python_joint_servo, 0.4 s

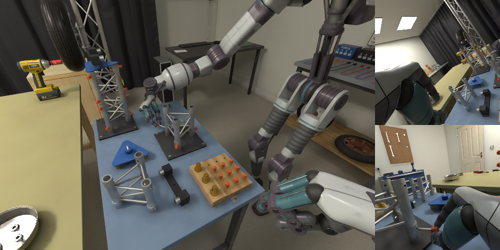R joints 36 28 -20 58 105 -67 -46, 686 -216 752, -23 70 -67, 82 52 26, 0, tips 21 44 153, 24 74 154, 9 55 78. L joints 9 37 21 99 98 -65 -61, 599 443 974, 41 -40 -82, -58 58 -57, 11, tips 22 -36 153, 23 -81 155, 9 -54 93. Torso joints 546. Base. Camera 797 528 1283, -29 -75 -60, -93 36 -1
right.servo_j([0.633, 0.493, -0.356, 1.017, 1.832, -1.164, -0.809])
right.gripper.move(0.000)
right.move_thumb(0.021, 0.044, 0.153)
right.move_index(0.024, 0.074, 0.154)
right.move_middle(0.009, 0.055, 0.078)
left.servo_j([0.162, 0.652, 0.362, 1.732, 1.707, -1.139, -1.062])
left.gripper.move(0.011)
left.move_thumb(0.022, -0.036, 0.153)
left.move_index(0.023, -0.081, 0.155)
left.move_middle(0.009, -0.054, 0.093)
torso.move(0.546)
base.move(0.000, 0.000, 0.000)

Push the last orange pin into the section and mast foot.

right.servo_j([0.625, 0.491, -0.357, 1.029, 1.829, -1.157, -0.805])
right.move_thumb(0.022, 0.051, 0.150)
right.move_index(0.025, 0.067, 0.152)
right.move_middle(0.009, 0.056, 0.078)
left.servo_j([0.162, 0.652, 0.362, 1.733, 1.706, -1.139, -1.061])
left.move_middle(0.009, -0.054, 0.092)
